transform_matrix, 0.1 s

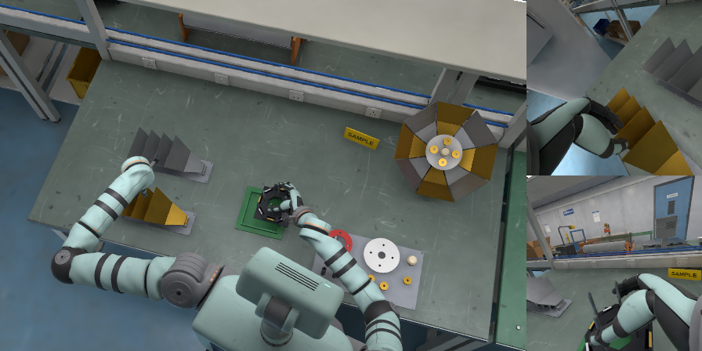R 396 226 153, -16 79 -59, 98 20 -1, 68, tips 13 0 106, 17 80 106, 3 81 106. L 198 575 185, 7 -28 -96, 25 -93 28, 15, tips 13 -25 104, 20 -53 105, 5 -53 105. Base. Camera -157 -80 1718, 35 22 -91, 50 -87 -1
right matrix: -0.113 0.980 -0.163 0.396 0.578 0.198 0.792 0.226 0.808 -0.005 -0.589 0.153; gripper: 0.068; thumb: 0.013 0.000 0.106; index: 0.017 0.080 0.106; middle: 0.003 0.081 0.106
left matrix: 0.967 0.245 0.071 0.198 0.255 -0.927 -0.275 0.575 -0.002 0.284 -0.959 0.185; gripper: 0.015; thumb: 0.013 -0.025 0.104; index: 0.020 -0.053 0.105; middle: 0.005 -0.053 0.105
base: 0.000 0.000 0.000

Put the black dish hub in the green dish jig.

right matrix: -0.148 0.968 -0.200 0.388 0.569 0.249 0.784 0.256 0.809 0.002 -0.588 0.142; gripper: 0.053; thumb: 0.016 0.033 0.104; index: 0.017 0.058 0.107; middle: 0.004 0.071 0.106
left matrix: 0.967 0.246 0.071 0.197 0.256 -0.927 -0.276 0.575 -0.002 0.285 -0.959 0.185; thumb: 0.013 -0.025 0.105; index: 0.020 -0.053 0.106
